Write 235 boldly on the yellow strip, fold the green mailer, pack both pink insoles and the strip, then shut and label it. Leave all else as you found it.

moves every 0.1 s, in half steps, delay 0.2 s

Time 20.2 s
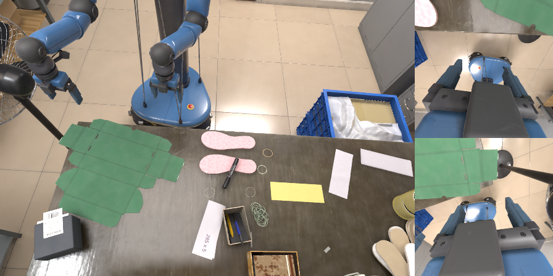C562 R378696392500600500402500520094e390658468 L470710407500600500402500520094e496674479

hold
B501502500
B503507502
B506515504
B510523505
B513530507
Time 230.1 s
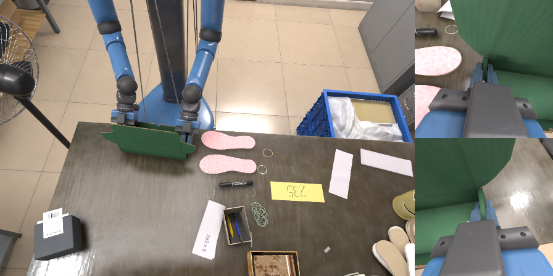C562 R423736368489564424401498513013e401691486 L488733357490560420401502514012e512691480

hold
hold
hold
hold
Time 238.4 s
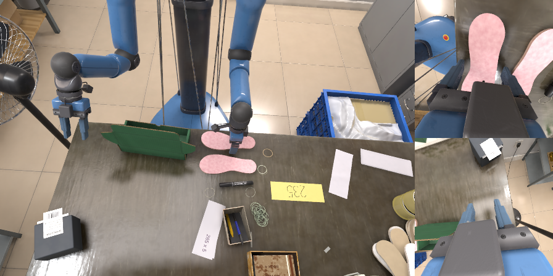C562 R400688348494582443400497506046e428689440 L538743374500600500495500400088e543691453

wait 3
L502500501500500500460
L500500500500500500460
L500500500500500500460
hold
L500498500500500500470
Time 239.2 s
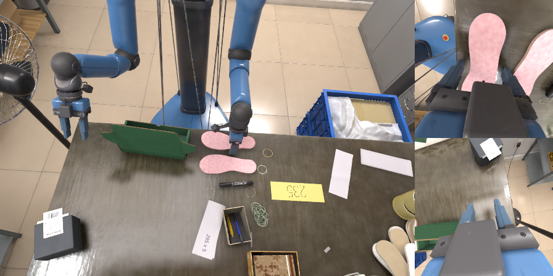C562 R400688348494582443400497506046e428689440 L538743374500600500495500400088e543691453

hold
L500500500
hold
hold
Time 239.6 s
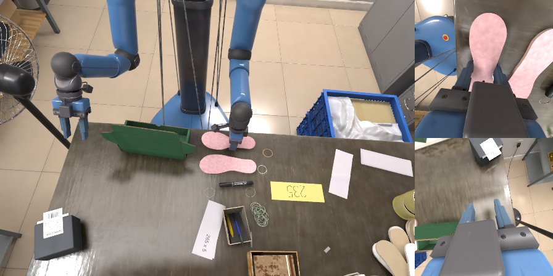C562 R400688348494582443400497506046e428689440 L538742374500600500495500400049e543691453

hold
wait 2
L500476500
L500448500
L500422497494500500500
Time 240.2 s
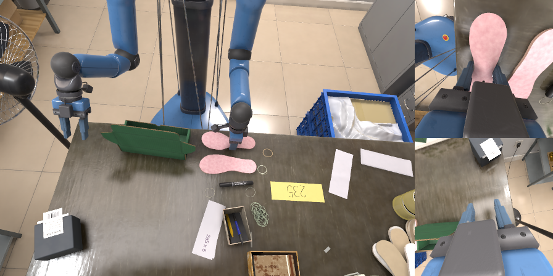C562 R400688348494582443400497506046e428689440 L538743374500600500495500400046e543691453

L495404496489500501500
L474398494477500502500
L447406489471502504500
L413440489479504506500
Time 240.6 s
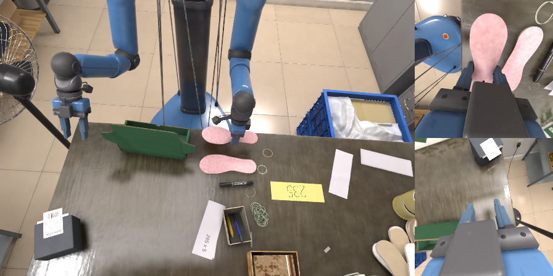C562 R400688348494582443400497506046e428689440 L538727373500600495495495400046e543691452

L386476489492506506500
L373492489499508504500
L370494489500506503500
L372496491500506500500
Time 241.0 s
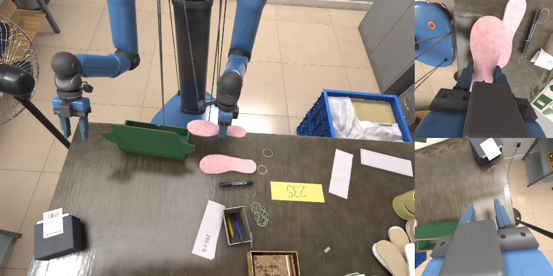C562 R400688348494582443400497506046e428689440 L520713371496598481492480402046e542691451

L372496493500506500500
L371502498503504500500
L372510502505502497500
L379520507508502496500
